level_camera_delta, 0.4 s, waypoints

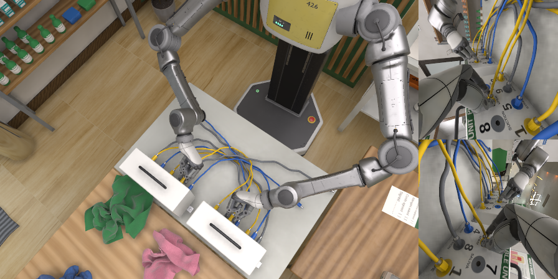R -187 1142 275, -49 58 -65, 80 0 -60, 1, tips 16 38 135, 17 61 137, 7 49 68, -12 47 60. L -7 1142 131, -52 58 -63, 77 0 -64, 0, tips 17 -40 134, 17 -63 136, 7 -49 68, -12 -47 60. Base. Camera 1252, -7 93 35, 100 8 0

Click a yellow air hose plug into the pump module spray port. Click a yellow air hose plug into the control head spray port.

R498501500500500500499t505539480i509458477m500500500r500500500 L500501498499499500499t505463481i508539479m500500500r500500500 B501500500
